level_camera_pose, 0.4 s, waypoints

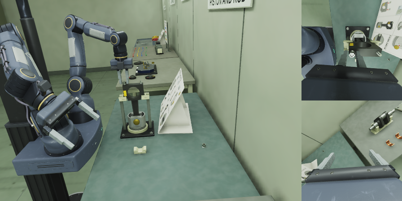R -226 306 568, 74 66 -17, -45 29 -85, 110. L -169 330 1121, 0 100 0, 100 0 -6, 26. Base. Camera 631, -3 37 93, 100 8 0
R444577392574566483455529415110 L458582530500600500600500494026 B500500500

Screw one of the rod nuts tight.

L458583530500600500586501550026
